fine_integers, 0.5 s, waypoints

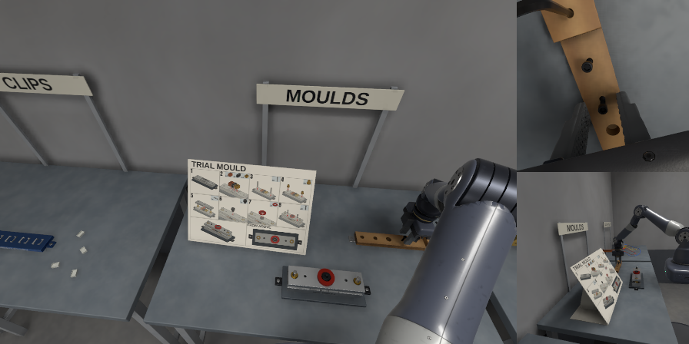R 585 -216 50, 0 0 -100, -99 -14 0, 32. Base. Camera 22 172 796, 70 17 -69, 24 -97 0
58479,-21596,5003,-23653,20632,39,3168,0,0,0

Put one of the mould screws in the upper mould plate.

58458,-21554,5011,-23614,20598,-8,0,-12,1,-1
